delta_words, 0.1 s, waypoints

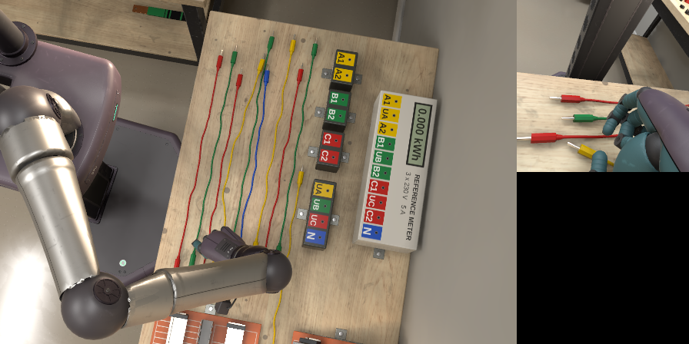R -117 1399 87, -13 98 -15, -76 0 65, 10, tips 18 30 106, 18 65 108, 6 44 74, -10 40 66, -22 39 60. Base. Camera 1435, -1 98 20, 100 2 0

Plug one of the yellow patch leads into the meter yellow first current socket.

R down 36 tipnear 1 cw 3 open 1t500500500i499501500m500500499r500500500l500500500 B500500500
